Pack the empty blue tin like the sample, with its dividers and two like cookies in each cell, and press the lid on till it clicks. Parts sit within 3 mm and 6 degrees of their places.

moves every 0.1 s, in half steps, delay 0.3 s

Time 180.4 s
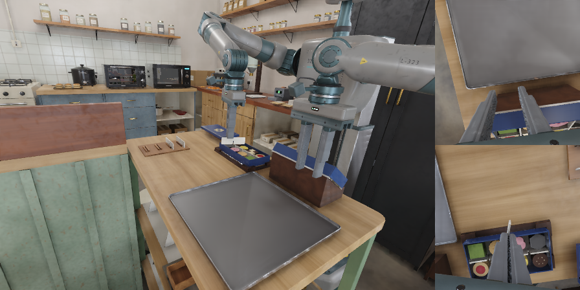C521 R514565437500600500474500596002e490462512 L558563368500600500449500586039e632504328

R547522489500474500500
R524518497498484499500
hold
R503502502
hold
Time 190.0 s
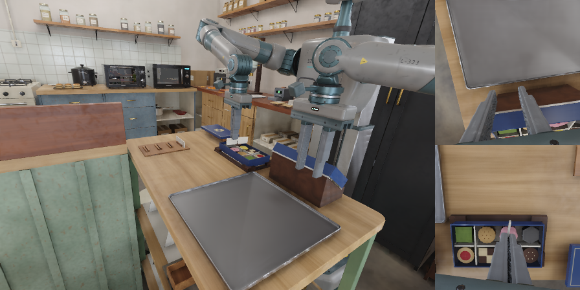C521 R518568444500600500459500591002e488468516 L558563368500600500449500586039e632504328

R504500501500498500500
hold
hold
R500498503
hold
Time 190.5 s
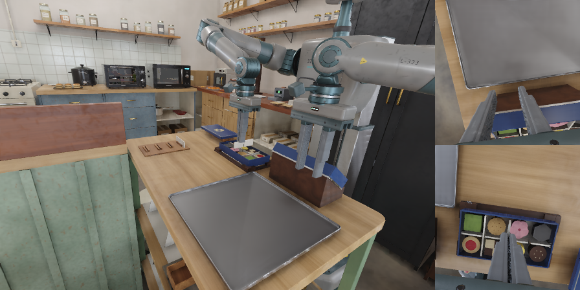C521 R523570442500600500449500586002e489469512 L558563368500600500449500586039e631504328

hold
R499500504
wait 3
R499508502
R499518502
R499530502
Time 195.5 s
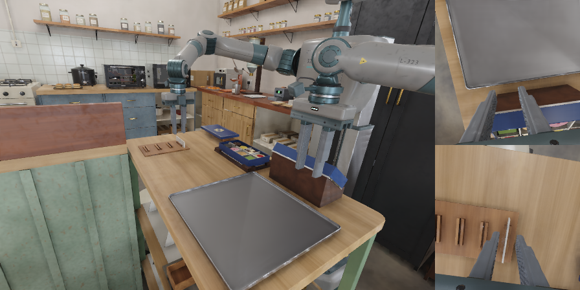C521 R458575474500600500586500552030e484475549 L558563368500600500449500586039e632504328

hold
R503498500
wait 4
R502514501
R500528503
R500536503
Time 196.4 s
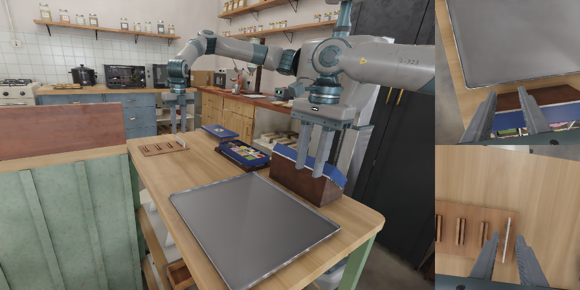C521 R458574474500600500586500552030e484475549 L558563368500600500449500586039e632504328

R500534503
R500522503
hold
R502502501
hold
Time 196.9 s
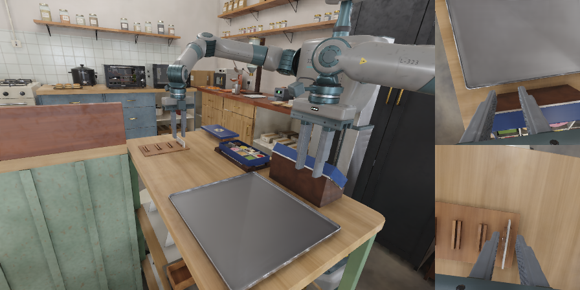C521 R458580474500600501586500552030e484478548 L557563368500600500449500586039e632504328

R502498501500500500470
R502498501
hold
hold
hold
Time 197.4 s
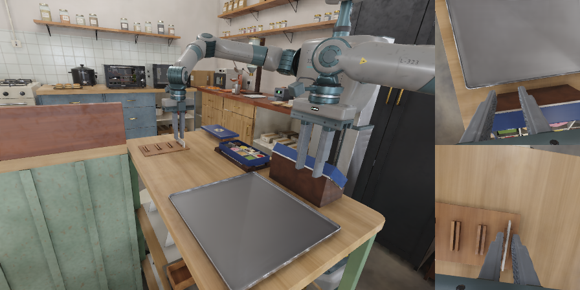C521 R458581474500600500586500552003e484478548 L558563368500600500449500586039e632504328

hold
R502484501e502488497
R502466501
R504438501499496502500
R511422498499490502500
R527432492500478500500
R546454486501466498500
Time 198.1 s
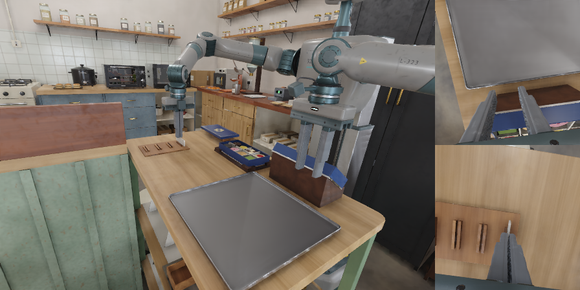C521 R458578474500600500586500552002e484477548 L557563368500600500449500586039e632504328

R559478482501456498500
R566490478500452500500e500492486
R566494478498450499500e500492483
R569496478498450499500
R568498479500450500500
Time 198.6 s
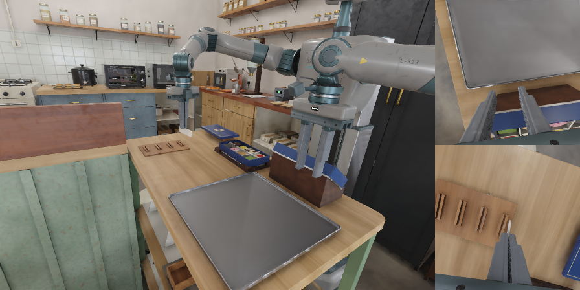C521 R465568472500600500574500567002e485471549 L558563368500600500449500586039e632504328

R568498479500452500500
R566498478501452498500
R568498476501452498500
R568500476501450498500
R569500478500450500500e500496468
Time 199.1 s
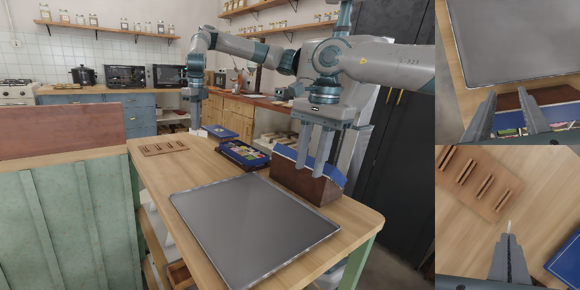C521 R478568467499600500547500588002e485469547 L558563368500600500449500586039e632504328

R568500479498450499500e501496467
R568498479498452499500
R568498479498452499500
R566498478500450500500
R566500478500450500500
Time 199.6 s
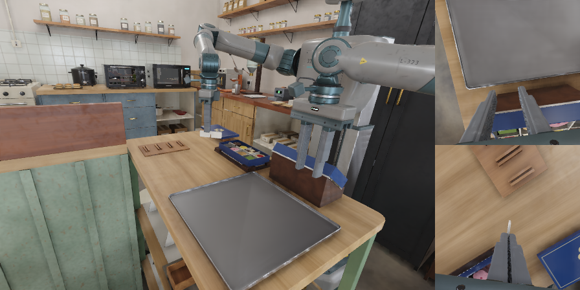C521 R491568462500600500515500599002e485468541 L558563368500600500449500586039e632504328

R568500476500450500500
R569500478500452497500
R568502479500452497500
R565504480498452499500e504504452
R560508481500456500500e504502452
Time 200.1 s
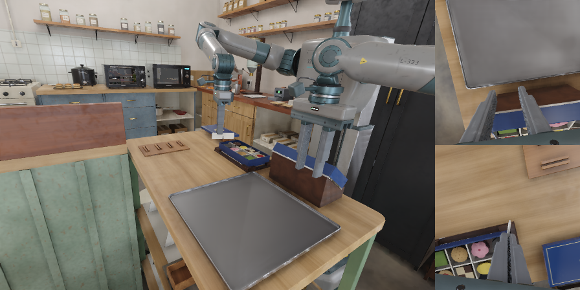C521 R504568457500600500481500598002e485468534 L558563368500600500449500586039e631504328

R546510486500464500500
R532510493500474500500
R517506497
hold
hold
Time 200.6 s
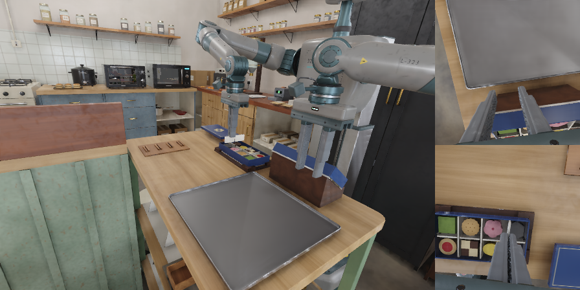C521 R516569453500600500452500588002e486468526 L558563368500600500449500586039e631504328

hold
R500508503
R500518503
R500532503
R500538503
R500542503
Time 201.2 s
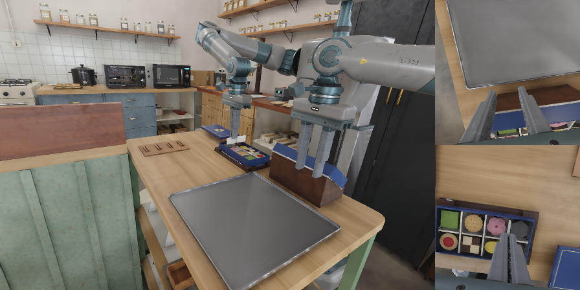C521 R517570452500600500449500586002e486469524 L558563368500600500449500586039e631504328

R502540501
R502528501
R502514501499500502514
R500504503500500500512
hold
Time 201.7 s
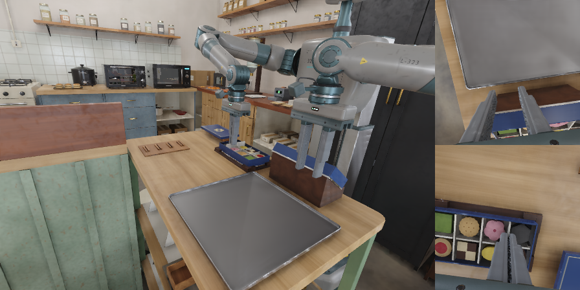C521 R517578452500600500449500586002e485474523 L558563368500600500449500586039e632504328

hold
hold
hold
hold
hold
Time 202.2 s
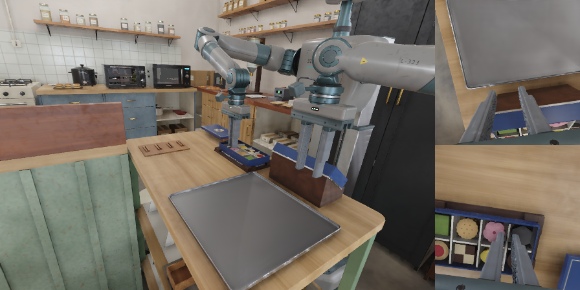C521 R517580452500600500449500586014e485476522 L558563368500600500449500586039e632504328

R500484503
R501470506499498502500
R499462516499486502500
R494464530500474500540e500472534
R491476545500462500540
R487486557500456500540
R487494564500452500540
